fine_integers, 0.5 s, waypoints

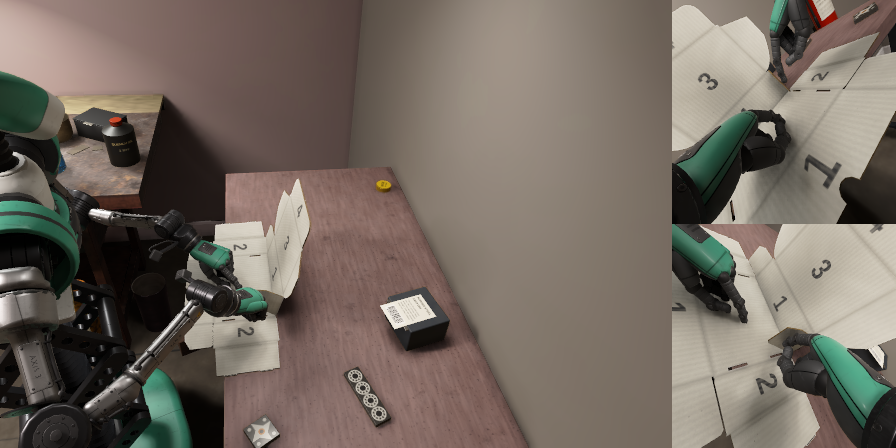R 408 -252 905, 1 2 -100, 91 42 2, 0, tips 33 78 94, 30 110 121, 5 40 64, -10 38 58, -22 37 55. L 410 -72 852, 18 -23 -96, -65 70 -30, 0, tips 33 -78 94, 28 -107 122, 5 -40 64, -10 -38 59, -22 -37 55. Base. Camera 202 -972 1805, 40 67 -63, 88 -48 6
40847,-25231,90461,16956,26422,324,0,3258,7801,9431,2953,11047,12116,515,4015,6413,-966,3753,5839,-2203,3711,5456,40997,-7179,85222,-10928,28160,-4364,0,3289,-7792,9396,2769,-10729,12232,542,-4020,6416,-994,-3763,5865,-2217,-3739,5485,0,0,0

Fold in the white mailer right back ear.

44778,-21552,88756,19004,25016,383,0,3328,7717,9440,2976,11115,12103,510,4031,6486,-964,3770,5925,-2226,3734,5575,40958,-6624,84371,-11080,28301,-3707,0,3296,-7784,9392,2370,-8348,12656,555,-3985,6439,-1002,-3769,5852,-2197,-3741,5479,-21,5,0
